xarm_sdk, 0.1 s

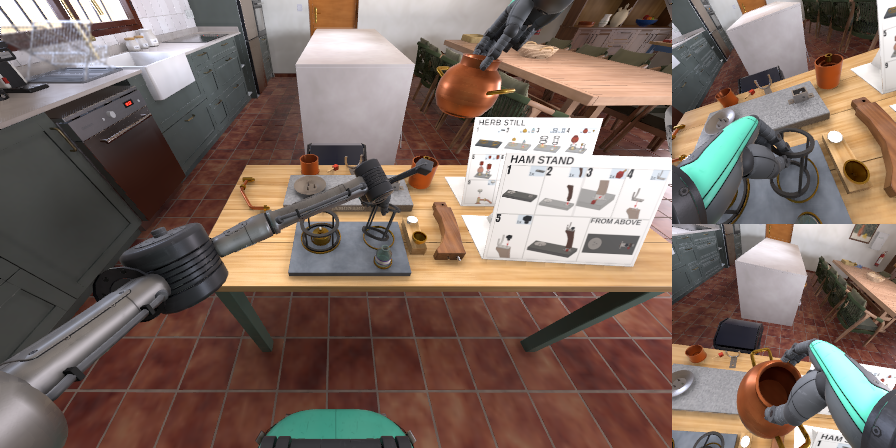R 726 -312 1198, 10 40 -91, 96 -27 -1, 68, tips 15 4 125, 23 87 125, 6 87 125, -10 43 56, -22 42 51. L 603 -135 873, 5 -34 -94, -99 -14 0, 0, tips 12 -46 123, 21 -51 125, 6 -45 63, -10 -43 56, -22 -41 51. Base. Head 0 38. Camera 144 -1 1291, 70 0 -71, 0 -100 0
right.set_servo_cartesian([725.7, -312.0, 1197.7, -179.4, -24.6, 74.4])
right.set_gripper_position(604)
right.move_thumb(14.7, 3.6, 124.5)
right.move_index(22.9, 86.8, 125.4)
right.move_middle(6.2, 86.9, 125.2)
right.move_ring(-9.8, 43.4, 56.0)
right.move_little(-22.1, 42.2, 50.6)
left.set_servo_cartesian([602.9, -135.1, 873.5, 179.9, -20.0, -81.8])
left.set_gripper_position(0)
left.move_thumb(11.9, -46.1, 123.2)
left.move_index(21.3, -50.8, 125.2)
left.move_middle(6.1, -44.9, 63.0)
left.move_ring(-9.8, -43.3, 55.8)
left.move_little(-21.9, -41.5, 51.2)
base.move(0.0, 0.0, 0.0)
head.move(-0.1, 38.0)

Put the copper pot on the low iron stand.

right.set_servo_cartesian([725.0, -311.8, 1199.2, -179.5, -24.6, 74.4])
right.set_gripper_position(476)
right.move_thumb(17.9, 38.8, 120.4)
right.move_index(22.2, 68.3, 123.7)
right.move_middle(5.9, 70.2, 122.2)
right.move_ring(-10.0, 43.1, 56.4)
right.move_little(-21.6, 41.7, 50.9)
left.set_servo_cartesian([588.7, -134.6, 867.4, 179.7, -19.9, -81.8])
left.set_gripper_position(3)
left.move_thumb(17.1, -60.4, 117.7)
left.move_index(20.0, -36.0, 117.7)
left.move_middle(6.1, -44.4, 63.3)
left.move_ring(-9.9, -43.6, 55.6)
left.move_little(-21.3, -40.7, 52.0)
base.move(-0.2, 0.2, 0.0)
